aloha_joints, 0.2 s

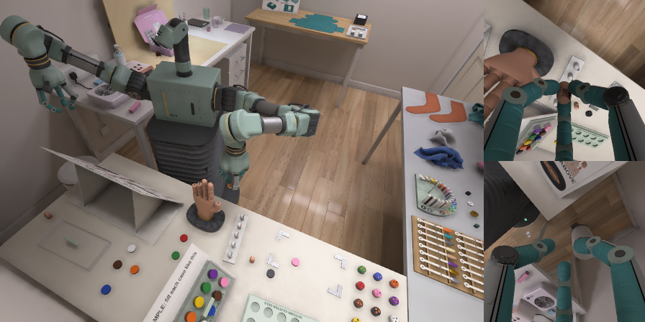R joints 158 59 -119 109 -103 140 -104, 324 -338 322, -1 0 -100, 15 -99 0, 27, tips 0 -22 147, 19 10 146, -19 11 146. L joints 114 54 -89 105 -120 133 144, 442 295 205, 0 0 -100, -75 66 0, 13, tips 0 14 146, 13 -8 146, -12 -7 146. Torso joints 216. Base. Camera 932 369 844, -68 -7 -73, -16 98 6
[1.993, 0.939, -1.562, 1.836, -2.090, 2.318, 2.507, 0.09, 0.000, 0.014, 0.146, 0.013, -0.008, 0.146, -0.012, -0.007, 0.146, 2.757, 1.026, -2.086, 1.907, -1.790, 2.436, -1.818, 0.19, 0.000, -0.022, 0.147, 0.019, 0.010, 0.146, -0.019, 0.011, 0.146, 0.216, 0.000, 0.000, 0.000]

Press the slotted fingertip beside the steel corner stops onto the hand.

[2.063, 0.785, -1.547, 1.732, -2.057, 2.382, 2.491, 0.00, 0.000, 0.007, 0.143, 0.003, -0.002, 0.141, -0.002, -0.001, 0.141, 2.758, 1.027, -2.086, 1.908, -1.790, 2.436, -1.818, 0.19, 0.000, -0.022, 0.147, 0.019, 0.011, 0.146, -0.019, 0.011, 0.146, 0.216, 0.000, 0.000, 0.000]
